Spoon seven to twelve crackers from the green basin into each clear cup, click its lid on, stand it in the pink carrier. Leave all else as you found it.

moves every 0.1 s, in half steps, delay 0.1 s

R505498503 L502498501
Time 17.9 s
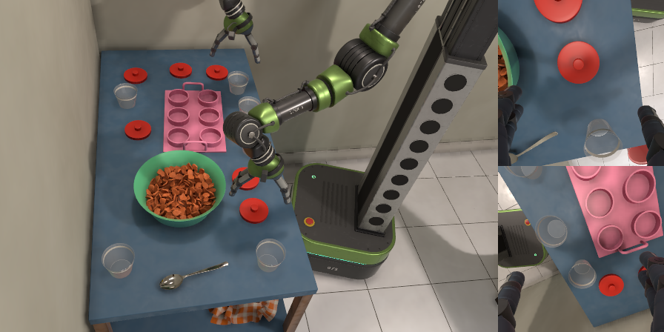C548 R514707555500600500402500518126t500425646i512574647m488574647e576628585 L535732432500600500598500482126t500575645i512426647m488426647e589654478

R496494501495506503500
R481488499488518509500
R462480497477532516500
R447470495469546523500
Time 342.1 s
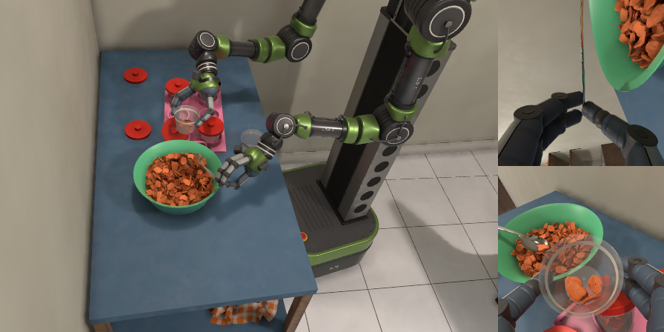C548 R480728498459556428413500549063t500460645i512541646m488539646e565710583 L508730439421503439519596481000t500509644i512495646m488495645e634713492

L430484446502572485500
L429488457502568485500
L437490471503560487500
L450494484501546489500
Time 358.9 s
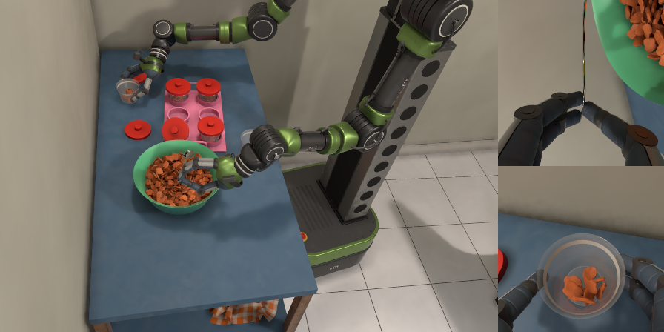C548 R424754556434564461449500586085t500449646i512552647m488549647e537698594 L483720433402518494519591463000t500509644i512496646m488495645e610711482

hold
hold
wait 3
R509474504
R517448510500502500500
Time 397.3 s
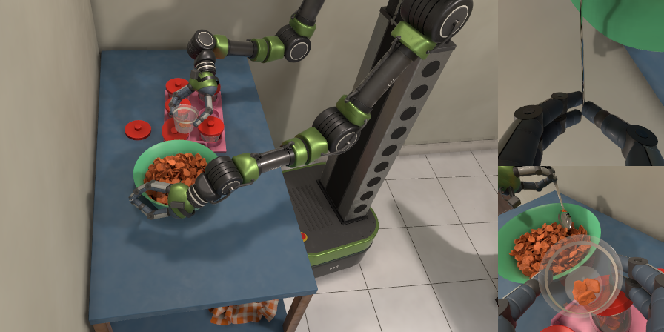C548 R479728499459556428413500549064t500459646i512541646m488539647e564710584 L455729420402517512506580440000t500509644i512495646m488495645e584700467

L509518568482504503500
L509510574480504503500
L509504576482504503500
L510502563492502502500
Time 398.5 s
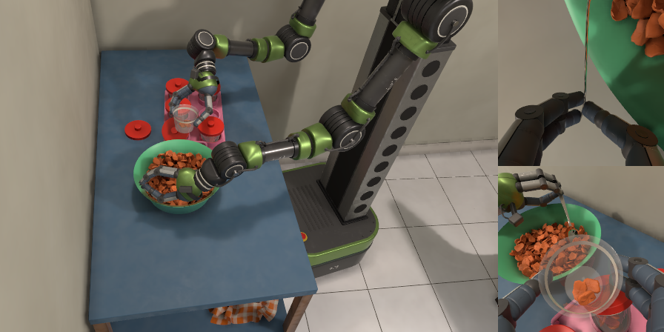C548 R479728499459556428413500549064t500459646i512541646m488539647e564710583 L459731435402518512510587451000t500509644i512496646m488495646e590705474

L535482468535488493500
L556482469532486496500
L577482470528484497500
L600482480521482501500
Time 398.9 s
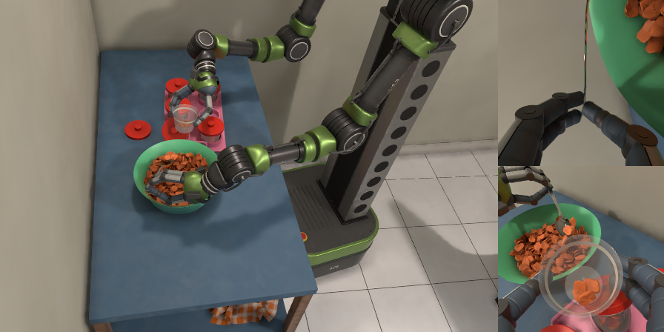C548 R479728499459556428413500549064t500459646i512541646m488539647e564710584 L465729430402519508516594470000t500509644i512496646m488495646e592705472

L615484489513480503500
L614488501507480504500
L599490505502482506500
L564494506501488504500
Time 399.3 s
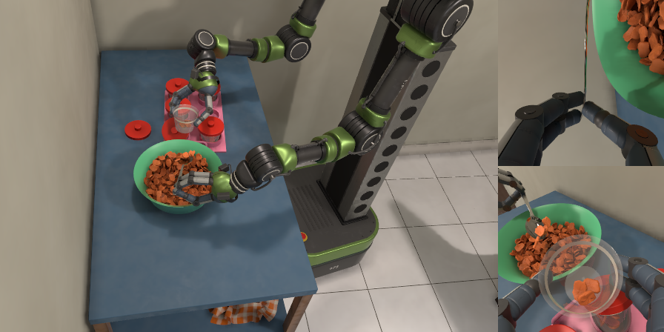C548 R479728499459556428413500549064t500459646i512541646m488539647e564710583 L483726428402517498517596480000t500509644i512496646m488495646e606710477

L532496504
hold
hold
hold
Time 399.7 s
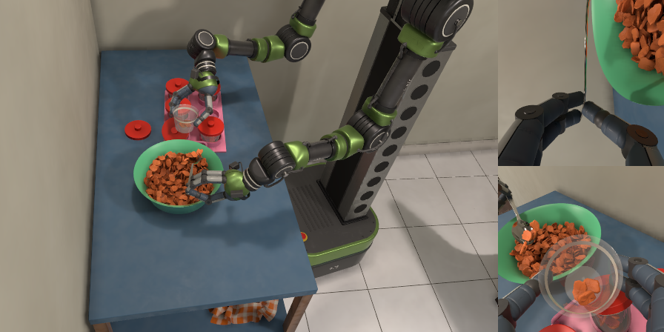C548 R479728499459556428413500549064t500459646i512541646m488539647e564710583 L489726428401516494517597480000t500509644i512496646m488495646e613712482

hold
hold
hold
hold
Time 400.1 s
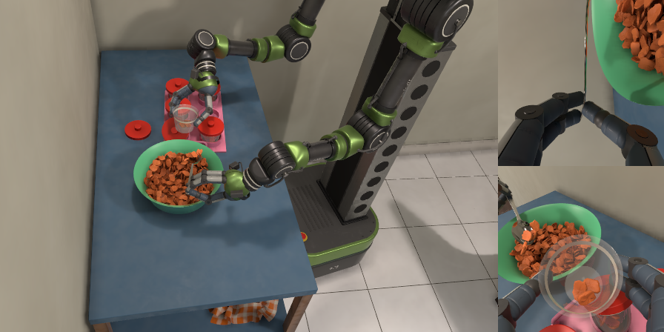C548 R479728499459556428413500549064t500459646i512541646m488539647e564710583 L489726428401516494517597480000t500509644i512496646m488495646e613712482

Lt500475485i500521487m500523486
L501498502498498501500
hold
hold
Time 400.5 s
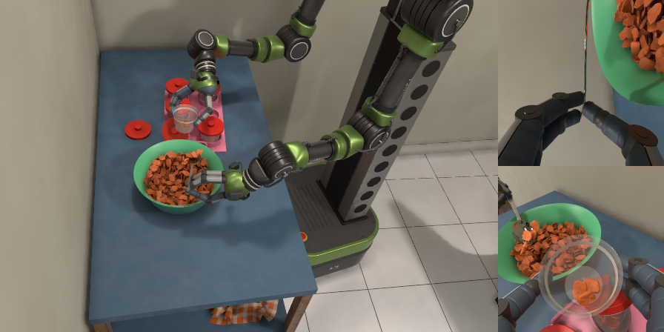C548 R479728499459556428413500549064t500459646i512541646m488539647e564710583 L489726428401516494517596480000t500509644i512496646m488495646e613712482

L502498501
hold
hold
hold
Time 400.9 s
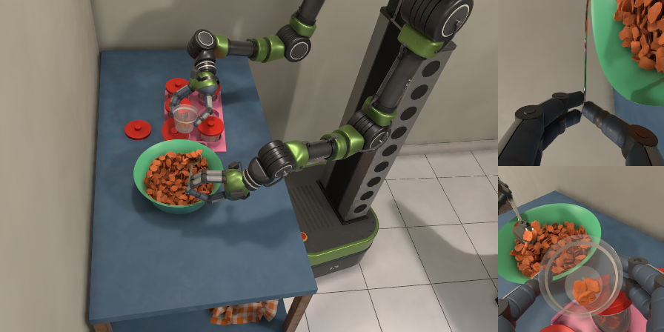C548 R479728499459556428413500549064t500459646i512541646m488539647e564710583 L489726428402516493517596480000t500509644i512496646m488495646e613712482

L493478498501500498500
R501498498 L483454492503500495500
R502500477 L472424487502502491500
R501502450 L463406485501502489500
R501502423 L461398500497502488500
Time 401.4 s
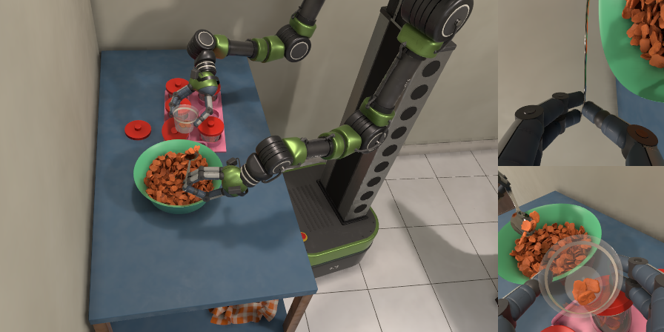C548 R479728498459556428413500549064t500459646i512541646m488539647e564710583 L486720427402518494519596481000t500509644i512496646m488495646e609711480

R503502406 L462402520493502489500
R502500411 L473422555486504493500
R504502427 L481444579477508498500
R503500456 L483458587459512500500
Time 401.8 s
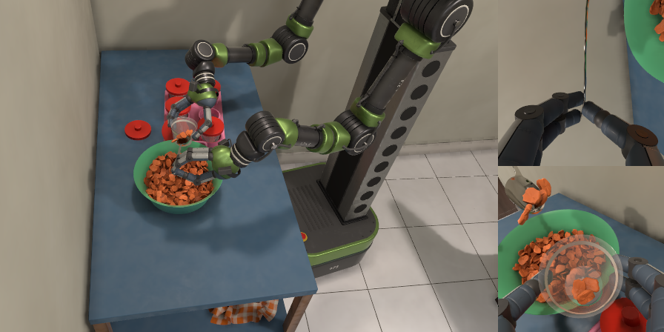C548 R479729484459556428413500549064t500459646i512541646m488539647e560708577 L480705429403524494525594477000t500509644i512496646m488495646e599708475

L482460581442516501500
L479456578430518502500
L478456582424520501500
L479452592420522502500
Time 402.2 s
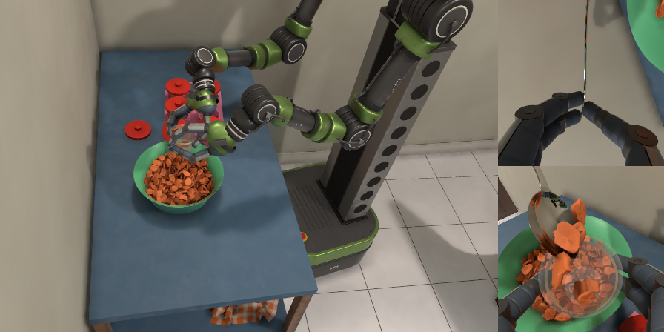C548 R479729478459556428413500549064t500459646i512541646m488539647e559706575 L476698443403524495523583449000t500509644i512496646m488495646e599709481

L481450600418522501500
L485452607416524501500
L488460613416522501500
L494470611420522502500
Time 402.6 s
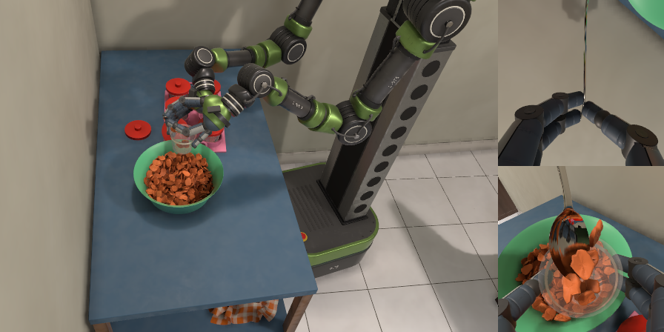C548 R479729478459556428413500549064t500459646i512541646m488539647e559706575 L472690459403522497514550414000t500509644i512496646m488495646e600709487

L496480604428520502500
L499488585442516501500
L502496564457512501500
L503500536473508501500
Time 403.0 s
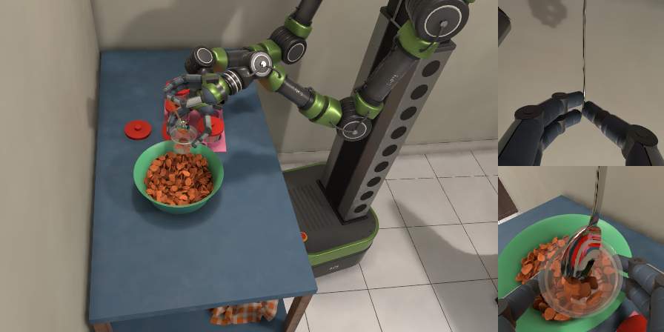C548 R479729479459556428413500549064t500459646i512541646m488539647e559706575 L471686478402522499502506400000t500509644i512496646m488495646e603710492

L502496514490504501500
L502476483511498501500
R503498503 L502452452529492501500
R510496522 L503436402549486500500
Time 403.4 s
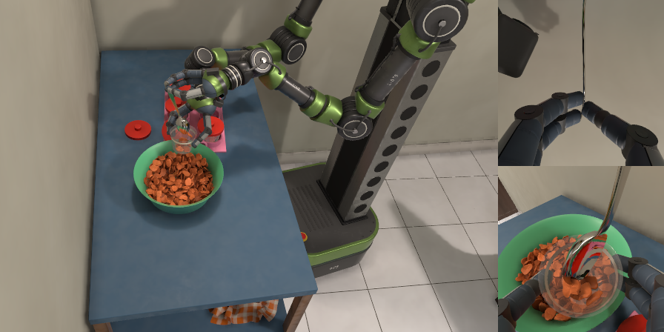C548 R479729478459556428413500549064t500459646i512541646m488539647e559706575 L471685480402522500500499400000t500509644i512496646m488495646e603710492

R518496545 L505440360564482500500
R526494568 L512484323577480501500
R528494577 L522540313581480502500
R528494575 L535602340585478503500
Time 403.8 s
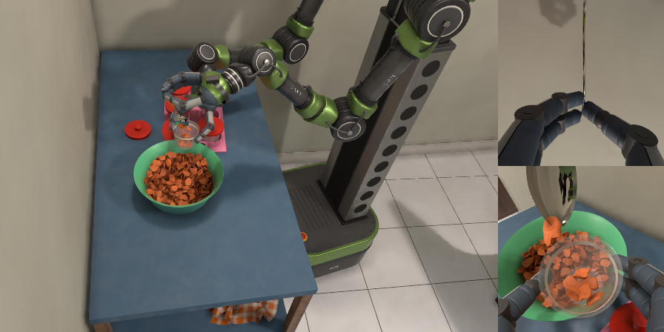C548 R481728484459556428413500549064t500459646i512541646m488539647e562708578 L471677460402521498509532406000t500509644i512496646m488495646e595708487

R524496562 L544644383586478505500
R517496541 L549668427584478505500
L550670452580480504500
L542644470565484504500
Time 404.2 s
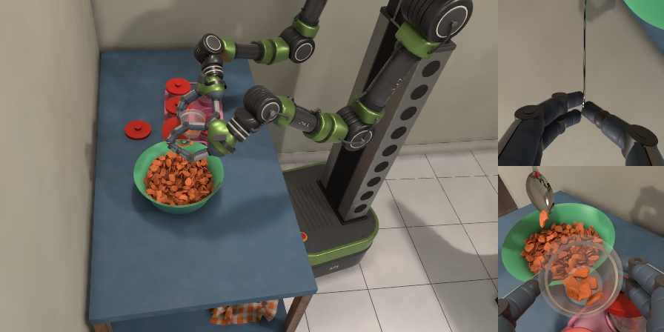C548 R485728495459556428413500549064t500459646i512541646m488539647e568711584 L478697437402519497517573434000t500509644i512496646m488495646e602710481

L532610481548488502500
L518564491527494501500
hold
hold
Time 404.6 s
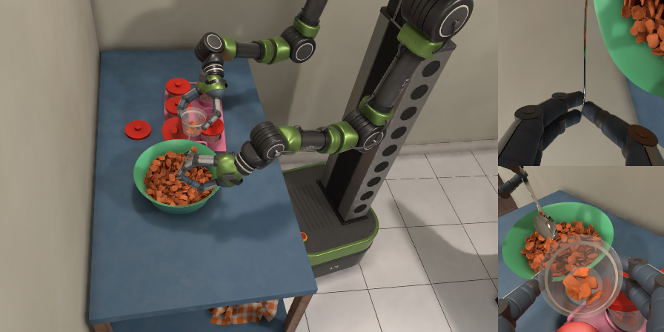C548 R485728496459556428413500549064t500459646i512541646m488539647e569711584 L484718433402518495519590462000t500509644i512496646m488495646e610711482

hold
hold
hold
L502498501
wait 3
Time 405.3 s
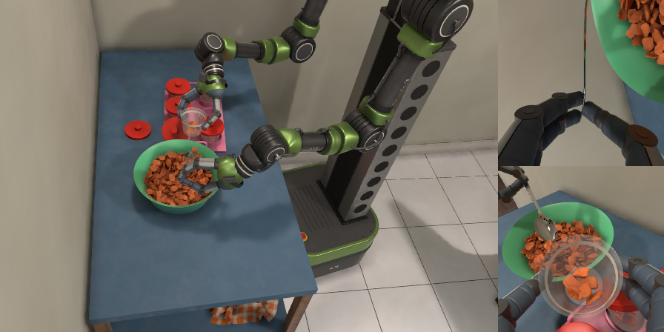C548 R485728496459556428413500549064t500459646i512541646m488539647e569711584 L484720433402519495519591463000t500509644i512496646m488495646e610711482

hold
hold
hold
hold
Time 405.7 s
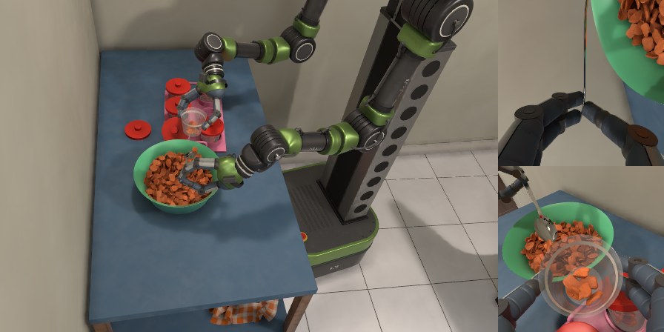C548 R485728496459556428413500549064t500459646i512541646m488539647e569711584 L484720433402519495519591463000t500509644i512496646m488495646e610711482

hold
hold
hold
hold
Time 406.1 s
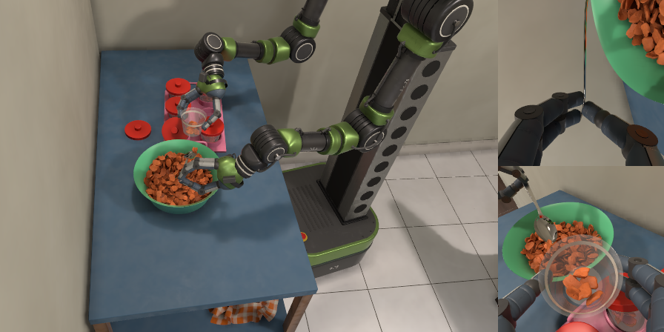C548 R485728496459556428413500549064t500459646i512541646m488539647e569711584 L484720433402519495519591463000t500509644i512496646m488495646e610711482

hold
hold
hold
hold
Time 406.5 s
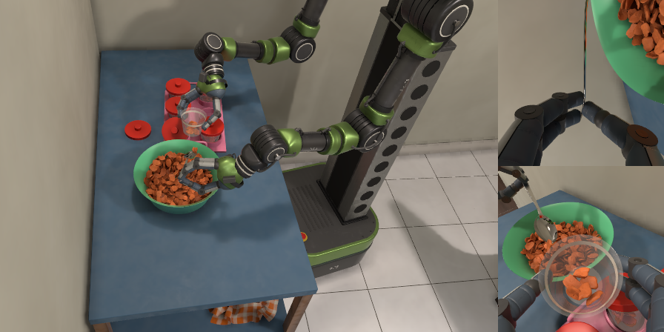C548 R485728496459556428413500549064t500459646i512541646m488539647e569711584 L484720433402519495519591463000t500509644i512496646m488495646e610711482

hold
R488498509 L497482513487500499500
R475498517 L491462529470500497500
R468498521 L483438554447500495500
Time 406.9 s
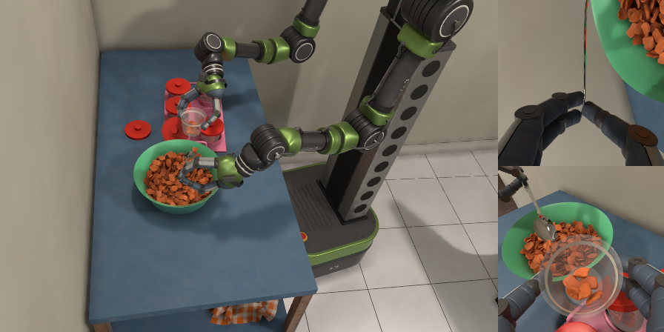C548 R484728497459556428413500549064t500459646i512541646m488539647e568711584 L484718433402519495519590460000t500509644i512496646m488495646e610711482

R469498523 L478422576428498494500
R479500516 L474418600416498493500
L474424614412500494500
L474462614418502494500
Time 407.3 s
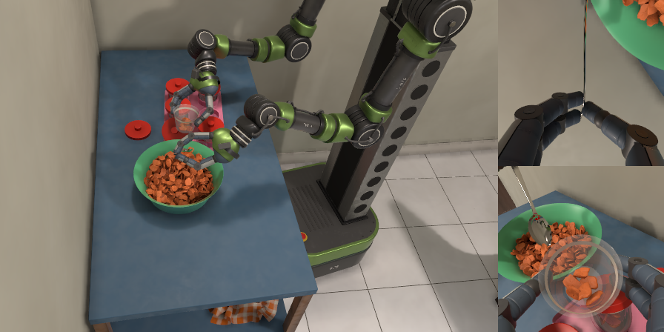C548 R479728500459556428413500549064t500459646i512541646m488539647e565710584 L479707446403520486524565428000t500509644i512496646m488495646e609712486

L477502603431504497500
L486540572452504498500
L494560539473504499500
L500566506
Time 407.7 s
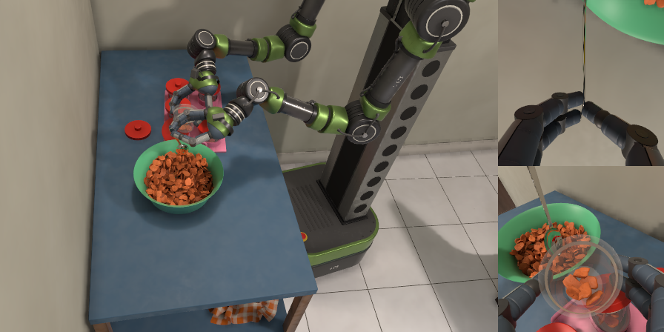C548 R479728500459556428413500549064t500459646i512541646m488539647e565710584 L475707462403517481524533409000t500509644i512496646m488495646e609712490

L505564486
L508550461502500499500
L514532436506498500500
L520508410517496504500t500475486i500523486m500522487
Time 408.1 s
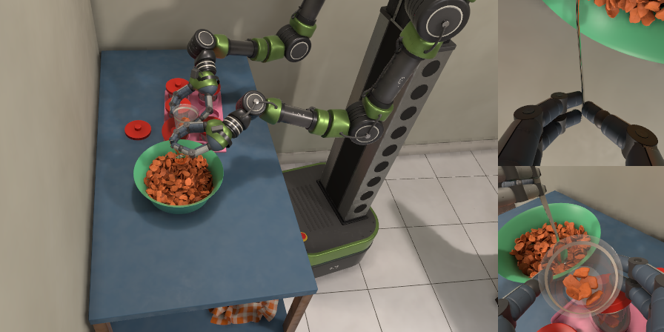C548 R479728500459556428413500549064t500459646i512541646m488539647e565710584 L476717459403516481523531408000t500509644i512494646m488495645e611712490

L525492390530492505500
L528484369549488506500t500476486i500526485m500521488
L528490354561484503500
L526516346569482496500
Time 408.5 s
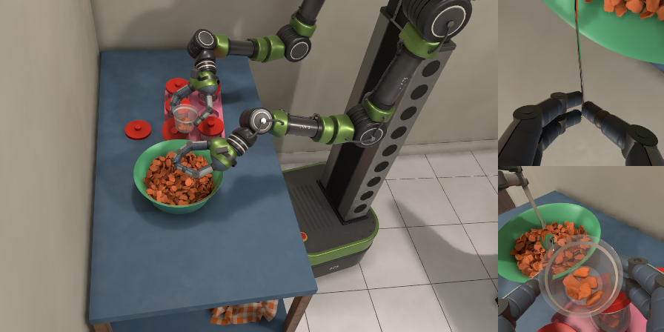C548 R479728500459556428413500549064t500459646i512541646m488539647e565710584 L480717440404517480526549417000t500509644i512495646m488495645e612712488

L520548356569480488500i500523486
L515566397557484489500
L507568449539490492500
L500556500515496494500
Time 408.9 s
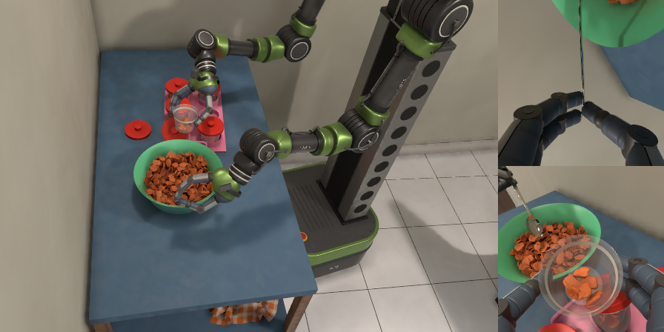C548 R479728500459556428413500549064t500459646i512541646m488539647e565710584 L483725418407529479536574443000t500509644i512495646m488495645e605710480

L493538535499502496500
L486526557487504497500
L484518566483506496500
L483512570483506496500
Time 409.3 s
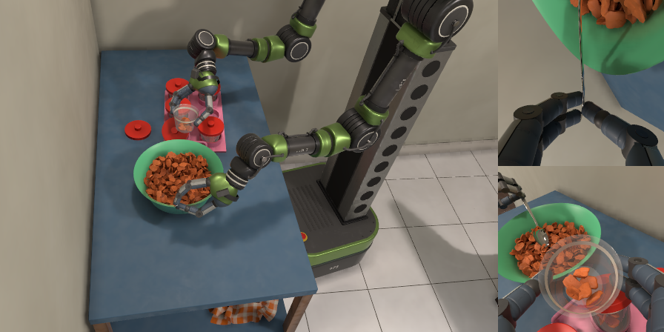C548 R479728500459556428413500549064t500459646i512541646m488539647e565710584 L482732423407531479537574443000t500509644i512495646m488495645e605710480

L485506570487504497500
L490502558498502499500
R502498501 L498500542507498502500
L507498519517494504500
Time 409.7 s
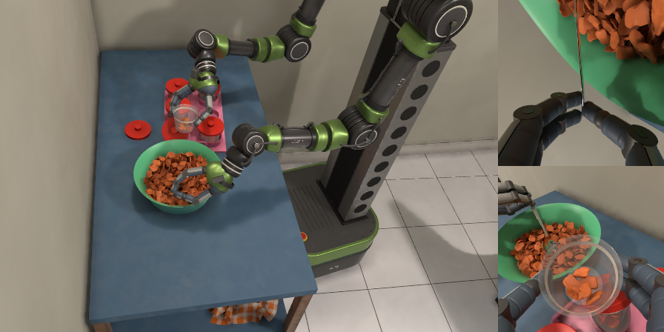C548 R479728500459556428413500549064t500459646i512541646m488539647e565710584 L479733434407531479537570439000t500509644i512495646m488495645e606711484

L513496503526490506500
L516490490530490505500
L519488485533488506500
L524488479537488507500
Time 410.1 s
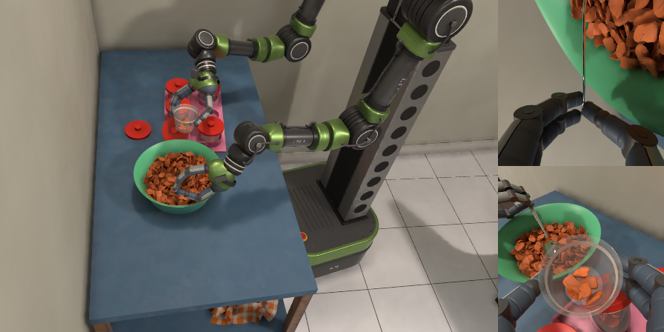C548 R479728500459556428413500549064t500459646i512541646m488539647e565710584 L481733434408532479538578451000t500509644i512495646m488494646e606711484

L527490476541486508500
L529486476541490506500
L527480476537494507500
L526474481530504513500
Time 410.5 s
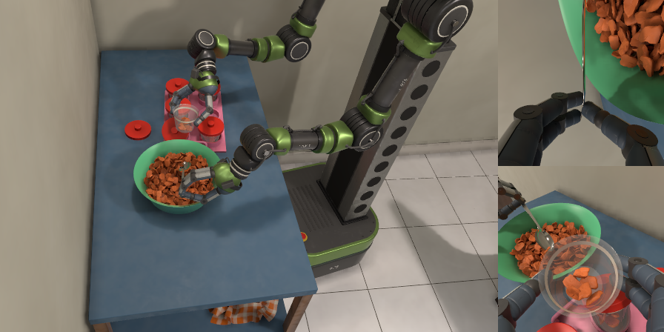C548 R479728500459556428413500549064t500459646i512541646m488539647e565710584 L485731430408533480537589473000t500509644i512495646m488494646e607711482

L526472487522514521500
L522476498511520528500
L517482504503522528500
L510490506499516521500
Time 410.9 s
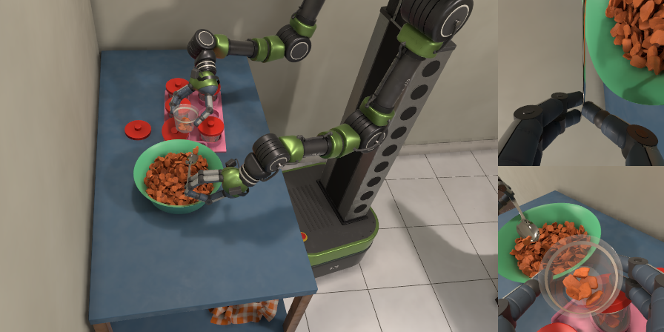C548 R479728500459556428413500549064t500459646i512541646m488539647e565710584 L488727428403523490525595482000t500509644i512495646m488494646e610711481

L505494505
L502496501499502504500
hold
hold
